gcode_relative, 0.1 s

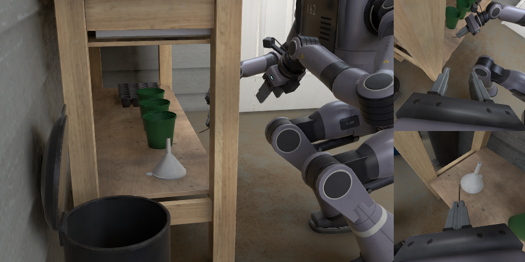R 394 -248 144, 48 49 -73, 81 -56 16, 3. L 290 37 314, 16 -69 -70, -93 -34 13, 47. Camera 716 1249 641, -17 -93 -32, -98 18 0

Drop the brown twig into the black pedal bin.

T1 G91 G1 X-3.9 Y11.0 Z8.4 A-1.0 B-1.2 C3.5 S0.0
